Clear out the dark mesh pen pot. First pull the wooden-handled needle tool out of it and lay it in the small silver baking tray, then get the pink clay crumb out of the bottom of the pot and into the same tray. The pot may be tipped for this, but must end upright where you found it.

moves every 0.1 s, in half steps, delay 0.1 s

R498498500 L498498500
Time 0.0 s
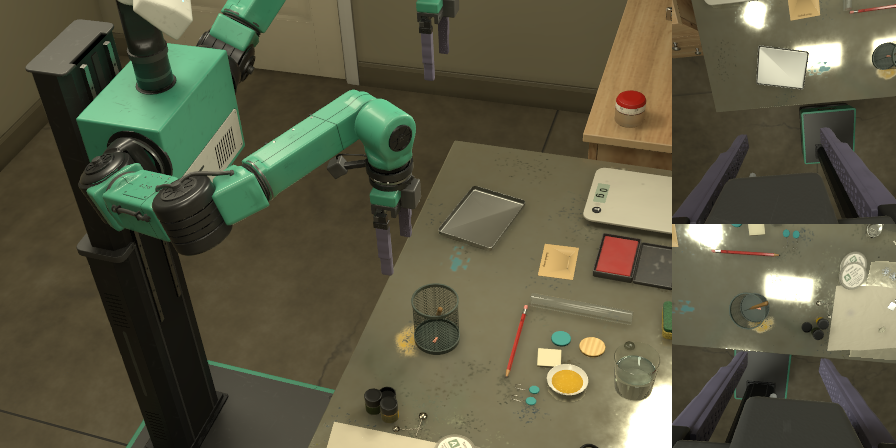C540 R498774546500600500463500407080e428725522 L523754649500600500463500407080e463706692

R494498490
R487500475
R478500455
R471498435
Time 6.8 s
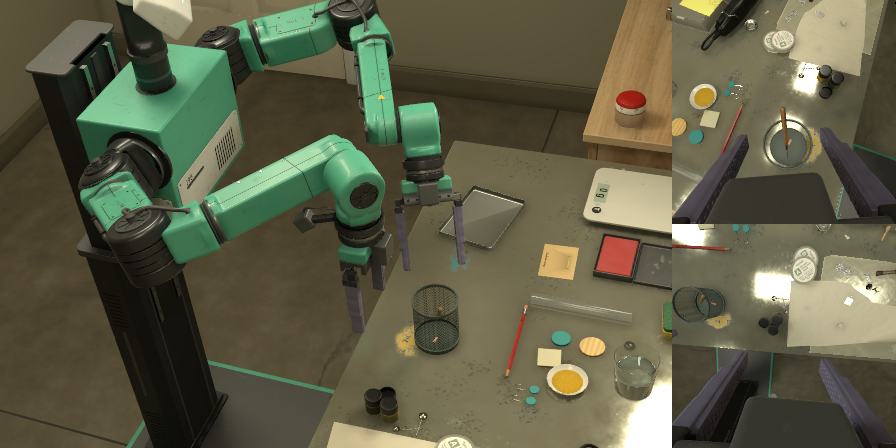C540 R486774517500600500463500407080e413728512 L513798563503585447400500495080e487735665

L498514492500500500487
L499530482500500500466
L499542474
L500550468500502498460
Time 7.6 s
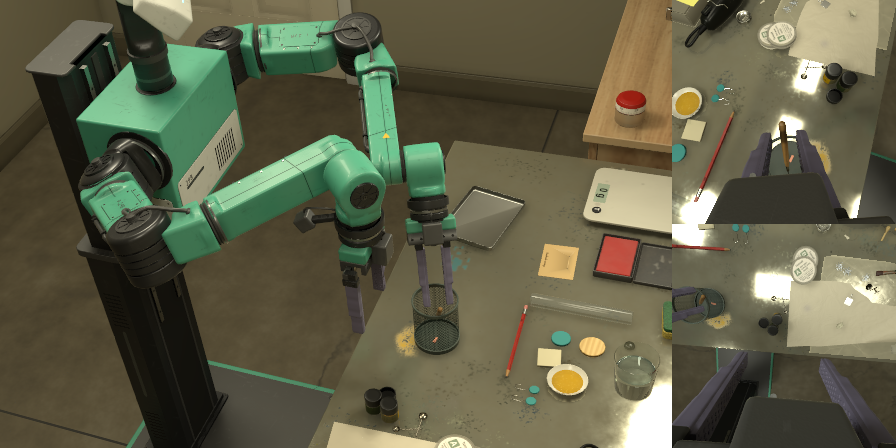C540 R486774517500600500463500407080e413728512 L514814553503585448400500496026e488743653

L498512494
hold
hold
L498498504500500500474
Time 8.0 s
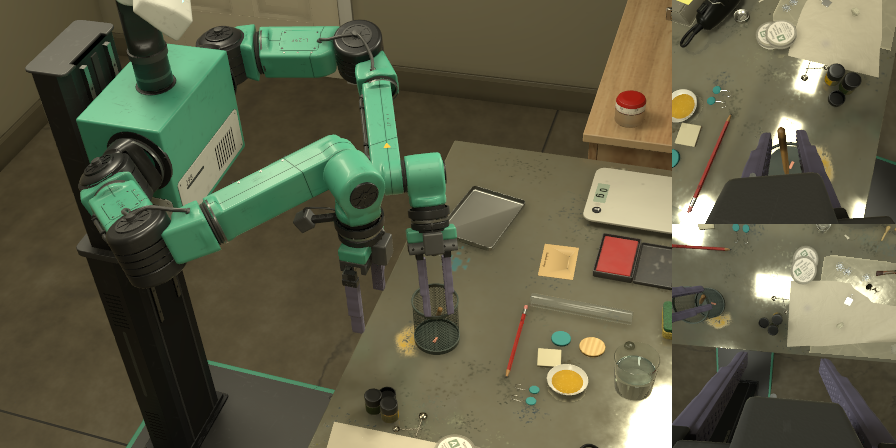C540 R486774517500600500463500407080e413728512 L513816552502585447400500496026e488745652

hold
hold
hold
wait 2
L498482496e498488494
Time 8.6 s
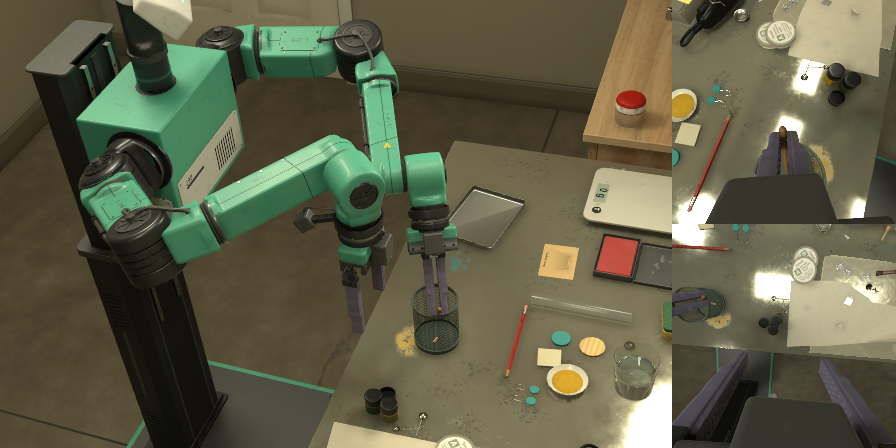C540 R486774517500600500463500407080e413728512 L513816552502585447400500496006e488745652

L500464492e498478490
L499444486
L497432482
L495422478
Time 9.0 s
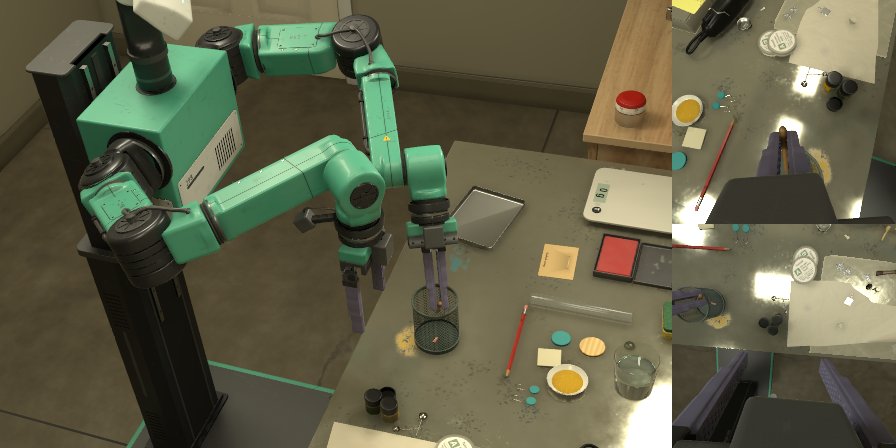C540 R486774517500600500463500407080e413728512 L514807550502585447400500496006e487740650

L497418478
L497428482
L497442484
L498458490
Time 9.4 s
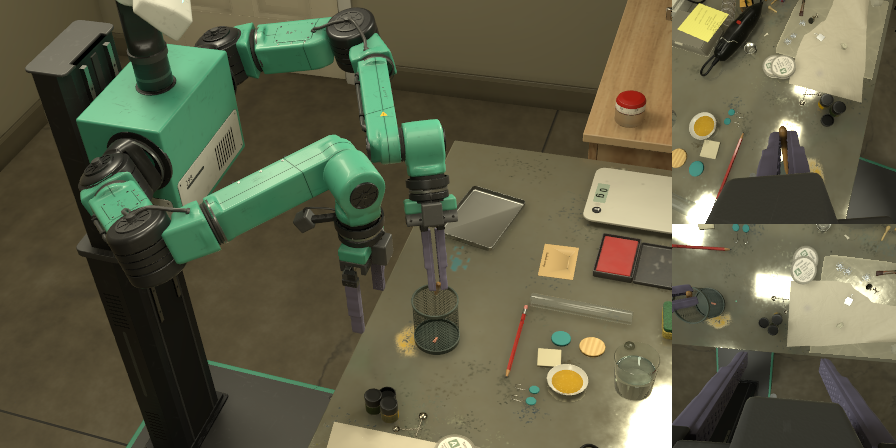C540 R486774517500600500463500407080e413728512 L513792545502585447400500496006e486735647

L498470494
hold
L498494502
hold
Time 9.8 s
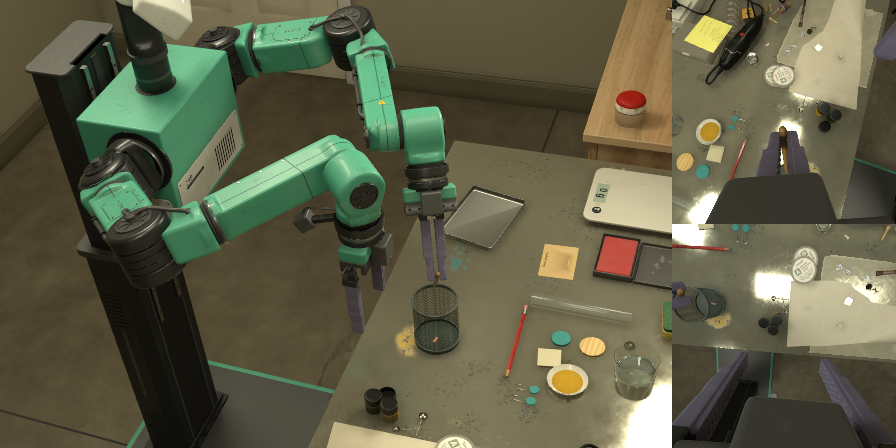C540 R486774517500600500463500407080e413728512 L513787543502585447400500496006e486734646

hold
L505506524506500500500e500494502
L512514547514502499500e500492510
L522520573522502499500e503494516
L527530595528502501500e503496522
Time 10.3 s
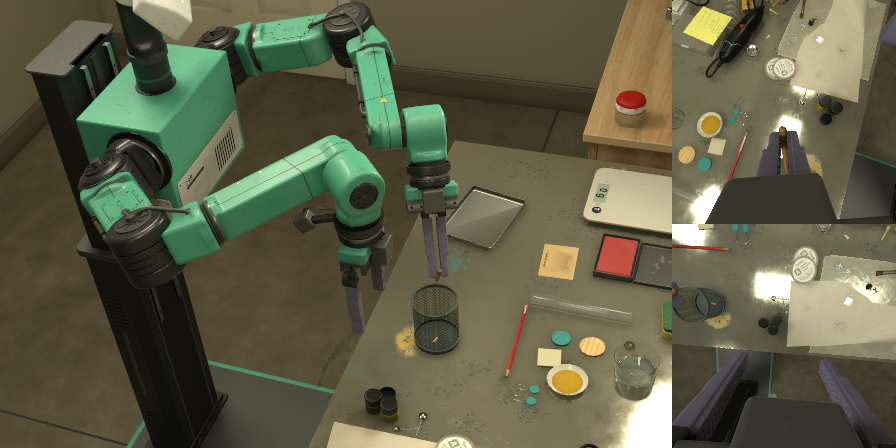C540 R486774517500600500463500407080e413728512 L515788548502587451400500496006e486732647

L531532607532504500500
L533534611534504498500
L533532613536504498500
L531532613536504500500
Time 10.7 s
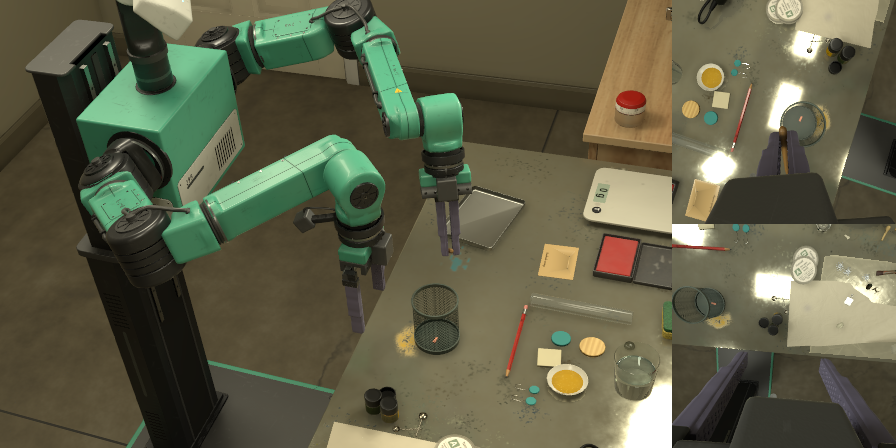C540 R486774517500600500463500407080e413728512 L522796571502597474400502499006e487732654

L533532613536502500500e500500508
L533534613536502498500e500500506
L533538611534504498500e502508506
L531546607534504500500e504518500
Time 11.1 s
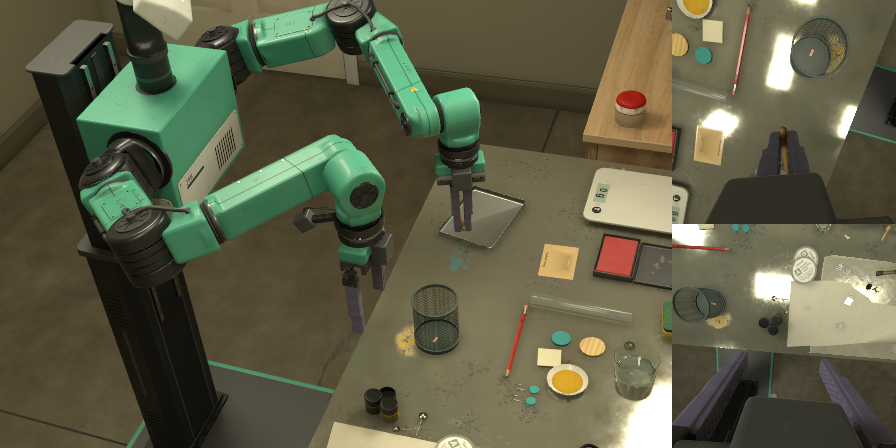C540 R486774517500600500463500407080e413728512 L530803595502600499400502502006e487733658

L529554601534504500500e504526496
L529562595532502498500e506532490
L524574585530502499500e503536484
L520578573528504499500
